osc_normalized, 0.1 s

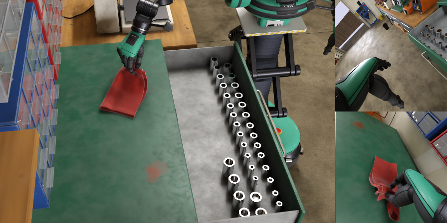R 396 -650 199, 0 0 -100, 72 -69 0, 0, tips 15 36 123, 16 57 124, 6 45 62, -10 43 56, -22 42 51. L 566 -16 301, 0 0 -100, -100 0 0, 96, tips 15 12 123, 21 -106 124, 4 -106 125, -13 -107 122, -28 -104 102. Camera 1527 -684 1181, -68 9 -73, 13 99 0

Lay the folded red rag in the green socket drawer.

[0.024, 0.019, 0.014, 0.000, 0.000, 0.014, 0.99, 0.000, 0.000, 0.000, 0.000, 0.000, 0.000, 0.000, 0.000, 0.000, 0.000, 0.000, 0.000, 0.000, 0.000, 0.000, 0.000, 0.000, 0.000, 0.000, 0.000, 0.000, -1.00, 0.000, 0.000, 0.000, 0.000, 0.000, 0.000, 0.000, 0.000, 0.000, 0.000, 0.000, 0.000, 0.000, 0.000, 0.000]
